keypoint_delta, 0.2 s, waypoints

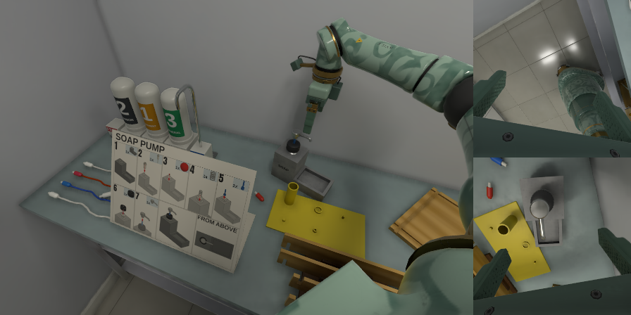R 223 396 546, 1 100 0, 49 0 87, 110. L -556 294 112, 0 100 0, 87 0 49, 110. Base. Camera 655, 0 72 70, 100 0 0

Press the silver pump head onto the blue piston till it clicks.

R538493491498499495502500503 L500500500 B500500500
